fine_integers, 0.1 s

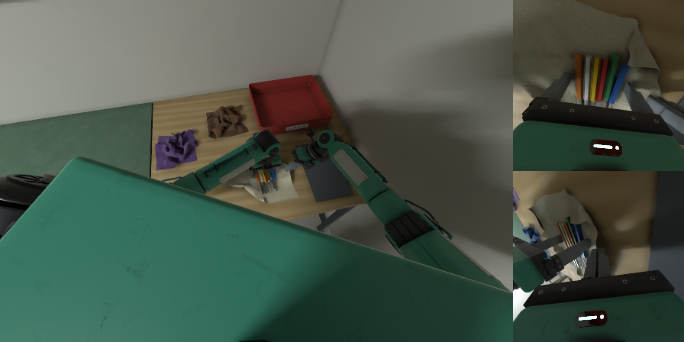R 546 19 27, -32 56 -77, 38 -66 -64, 2. L 503 111 14, -1 0 -100, 49 -87 -1, 100. Base. Head 18 62. Camera 116 20 780, 44 15 -88, 31 -95 0
54613,1873,2658,-23716,-6342,2232,164,50348,11077,1378,-30318,-7998,162,10002,0,0,0,3147,10825

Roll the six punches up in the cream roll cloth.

54647,1845,2664,-23717,-6336,2236,85,50306,11160,1493,-30305,-7994,172,9703,0,-1,0,3126,10825
